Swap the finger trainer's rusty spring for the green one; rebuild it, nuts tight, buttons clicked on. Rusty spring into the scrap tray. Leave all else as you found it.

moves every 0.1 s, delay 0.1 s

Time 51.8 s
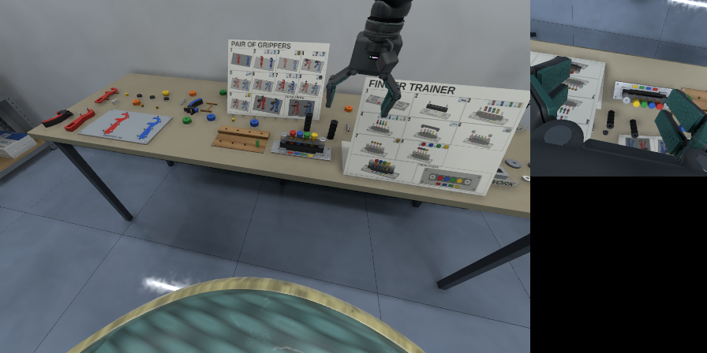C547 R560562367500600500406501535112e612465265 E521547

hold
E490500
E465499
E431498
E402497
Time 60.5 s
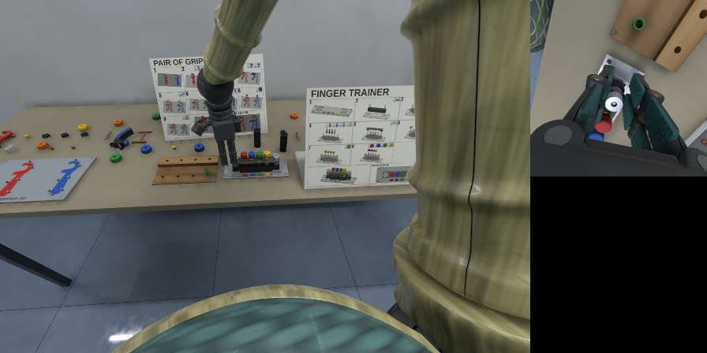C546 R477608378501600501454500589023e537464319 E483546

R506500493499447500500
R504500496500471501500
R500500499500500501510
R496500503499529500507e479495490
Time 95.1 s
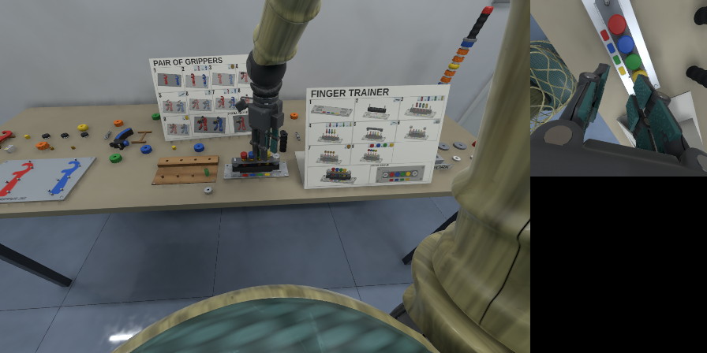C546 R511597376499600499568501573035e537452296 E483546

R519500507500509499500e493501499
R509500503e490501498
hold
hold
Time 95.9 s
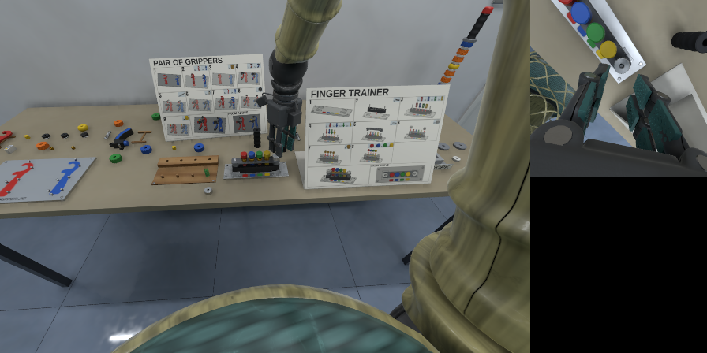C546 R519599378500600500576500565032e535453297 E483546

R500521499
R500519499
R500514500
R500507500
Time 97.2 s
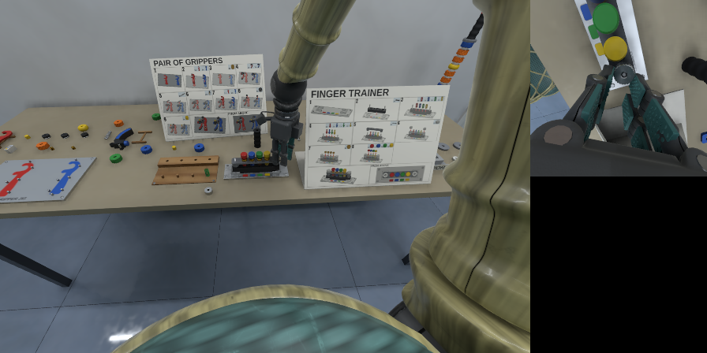C546 R520608380500600500530500595023e551457310 E483546

R499500509500442500500e551512522
R497500509500442500500e551515523
R495500508500442500500e549518523
R494500506500447500500e543519521
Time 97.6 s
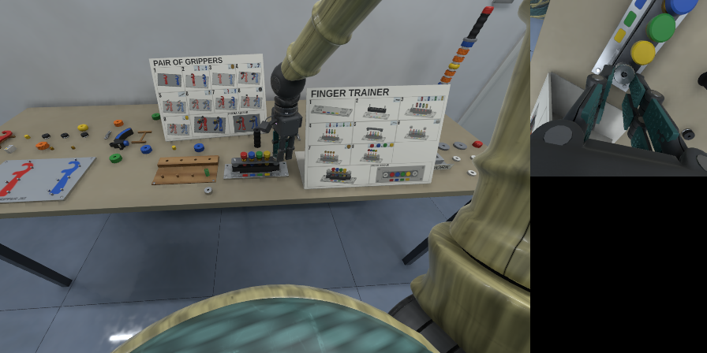C546 R519608385501600500435500576023e572464320 E483546

R496500503500471501500
R500500499500500501510
R503500495500529501507
R505500492500549500500e463483481
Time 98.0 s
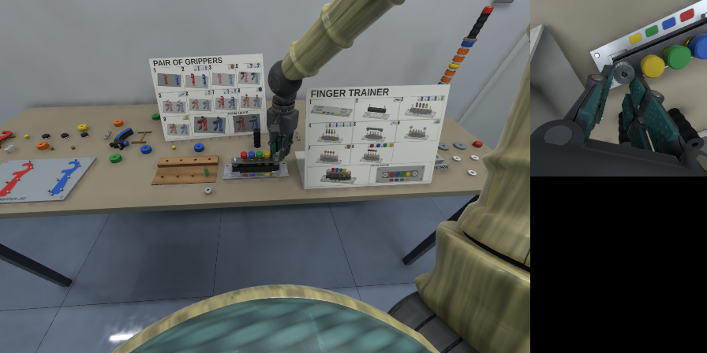C546 R518608385500600500424500565030e574464320 E483546

R504499491500557500500
R503499491500559501500
R501499490500558500500e450488478
R498500490500558500500e450492479
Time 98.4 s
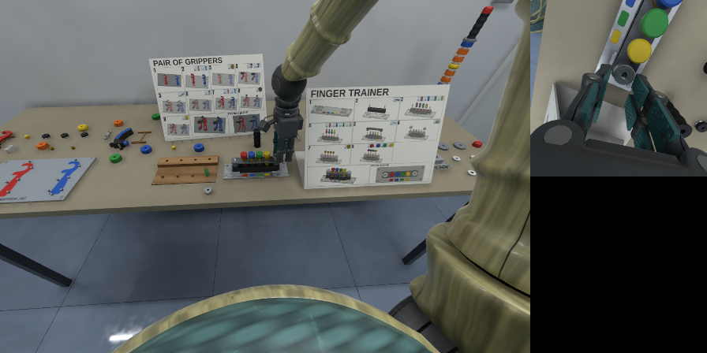C546 R520608382500600500501500600030e553457311 E483546

R496500491500558500500e448495480
R495499492500552500490e451498482
R497499496500528501500e473500490
R500500500500500500500e500500501
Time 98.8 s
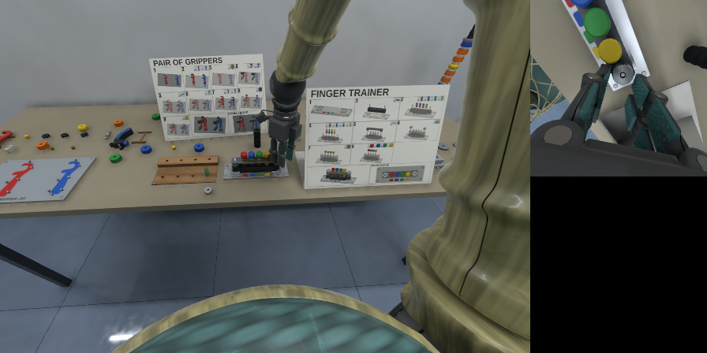C546 R519608378500600500573500569025e535456304 E483546

R504501505500471500500e527501511
R505500508500451500500e546503518
R504500509500442499500e553506521
R502500510500441499500
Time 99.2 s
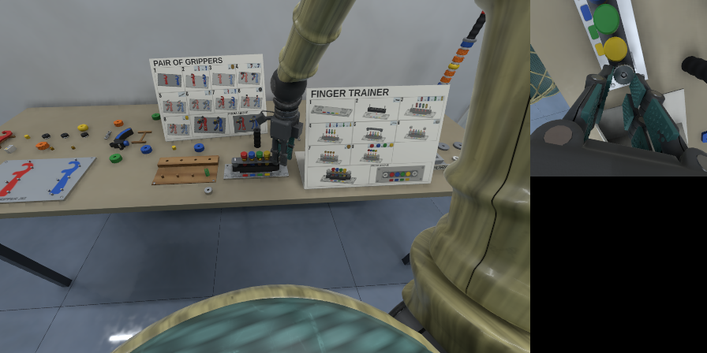C546 R520608381500600500520500598024e551457310 E483546

R499500510500441500500
R497501509500442500500e551516523
R495501508500442500500e550519524
R494500507500447500500e543519522
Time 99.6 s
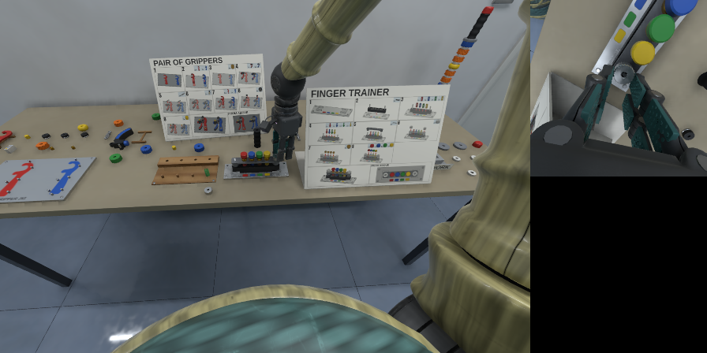C546 R519608385500600500436501577024e572464320 E483546

R496500503500471500500
R500500499500500501510
R503500495501528501507
R505500493501549500500e463482480
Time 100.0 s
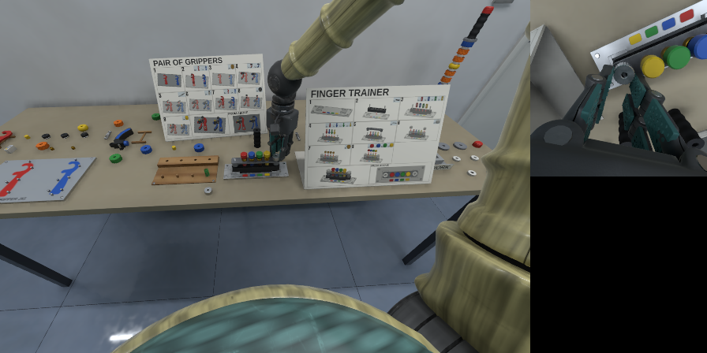C546 R519608385500600500431500572033e574464320 E483546

R504499492500557500500
R503500491500558501500
R501500490500558500500e449487477
R498499490500558500500e449491478
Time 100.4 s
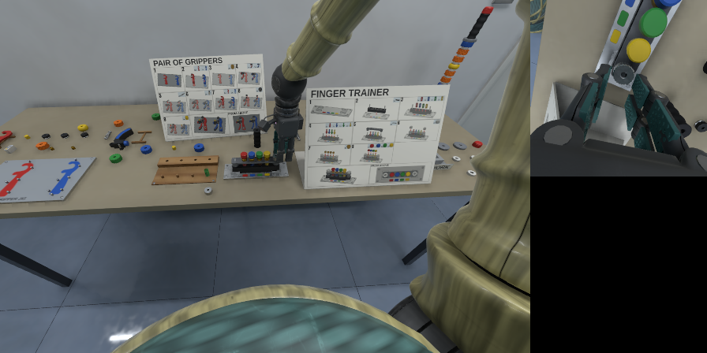C546 R520608382500600500501500600031e553458311 E483546

R496499491500558500500e448494479
R495500492500553500490
R496500496500528500500
R500500500500499500500
